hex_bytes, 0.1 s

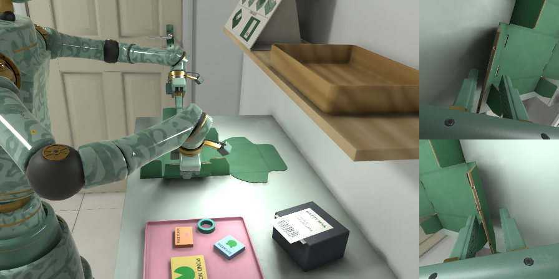R -45 479 814, -8 84 54, 11 55 -83, 30. L -94 480 1195, 7 85 -53, 12 -53 -84, 30. Base. Camera 1366, 1 43 90, 100 -3 0

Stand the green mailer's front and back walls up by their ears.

7FD7FE7AB800800800B2D8028007AA800800800B2E800800800
